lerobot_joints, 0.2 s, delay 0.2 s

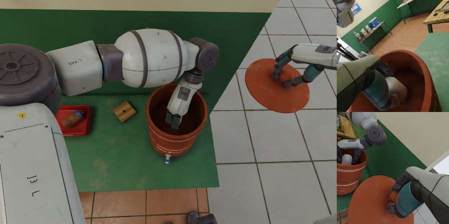R joints 58 106 -37 134 88 -41 15, 511 -392 428, 5 2 -100, 91 41 6, 19, tips 22 37 153, 29 77 154, 6 75 154. L joints 117 13 -108 96 118 -99 -138, 546 -41 271, -1 -1 -100, 79 -62 0, 42, tips 22 -25 153, 30 -90 155, 5 -86 154. Torso joints 480. Camera 286 99 925, 39 -16 -91, -29 -95 4
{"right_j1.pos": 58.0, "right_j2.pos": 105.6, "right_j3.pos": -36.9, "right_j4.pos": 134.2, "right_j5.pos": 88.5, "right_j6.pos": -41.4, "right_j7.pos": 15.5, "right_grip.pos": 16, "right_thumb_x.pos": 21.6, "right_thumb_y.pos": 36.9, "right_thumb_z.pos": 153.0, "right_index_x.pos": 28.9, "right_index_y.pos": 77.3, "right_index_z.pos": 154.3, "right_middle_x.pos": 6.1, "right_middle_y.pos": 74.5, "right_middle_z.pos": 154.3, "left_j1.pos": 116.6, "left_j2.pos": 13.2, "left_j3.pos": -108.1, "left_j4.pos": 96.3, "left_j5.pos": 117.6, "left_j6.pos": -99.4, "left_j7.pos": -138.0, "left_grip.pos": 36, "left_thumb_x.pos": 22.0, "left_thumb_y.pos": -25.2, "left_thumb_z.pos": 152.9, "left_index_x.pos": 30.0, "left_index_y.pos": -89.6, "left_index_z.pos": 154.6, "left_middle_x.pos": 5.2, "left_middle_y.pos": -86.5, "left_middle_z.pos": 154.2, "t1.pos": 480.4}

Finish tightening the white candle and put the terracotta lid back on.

{"right_j1.pos": 58.0, "right_j2.pos": 105.6, "right_j3.pos": -36.7, "right_j4.pos": 134.2, "right_j5.pos": 88.5, "right_j6.pos": -41.6, "right_j7.pos": 15.6, "right_grip.pos": 3, "right_thumb_x.pos": 23.0, "right_thumb_y.pos": 51.3, "right_thumb_z.pos": 149.4, "right_index_x.pos": 28.6, "right_index_y.pos": 66.3, "right_index_z.pos": 151.0, "right_middle_x.pos": 6.3, "right_middle_y.pos": 70.4, "right_middle_z.pos": 152.5, "left_j1.pos": 119.0, "left_j2.pos": 9.7, "left_j3.pos": -110.6, "left_j4.pos": 102.9, "left_j5.pos": 103.2, "left_j6.pos": -105.0, "left_j7.pos": -162.0, "left_grip.pos": 23, "left_thumb_x.pos": 25.1, "left_thumb_y.pos": -56.9, "left_thumb_z.pos": 144.0, "left_index_x.pos": 29.3, "left_index_y.pos": -67.3, "left_index_z.pos": 148.7, "left_middle_x.pos": 6.0, "left_middle_y.pos": -76.8, "left_middle_z.pos": 151.1, "t1.pos": 481.2}
